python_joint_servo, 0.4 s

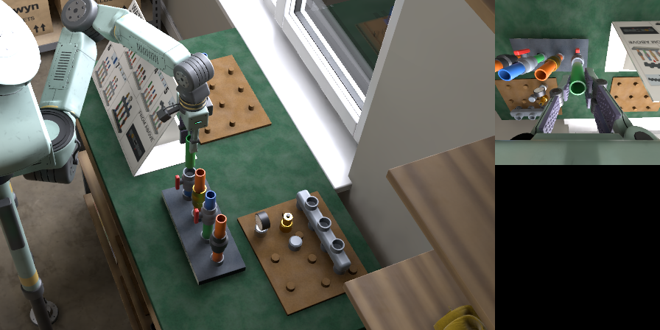R joints -63 111 64 123 58 98 113, 565 -39 999, 0 0 -100, 2 100 0, 24. Torso joints 612. Base. Camera 121 -1113 2431, 30 53 -79, 91 -40 8
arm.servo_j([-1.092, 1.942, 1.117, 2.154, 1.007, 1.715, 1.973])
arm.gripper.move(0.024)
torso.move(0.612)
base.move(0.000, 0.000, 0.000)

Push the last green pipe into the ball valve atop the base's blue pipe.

arm.servo_j([-1.097, 1.906, 1.167, 2.209, 1.067, 1.670, 1.955])
arm.gripper.move(0.000)
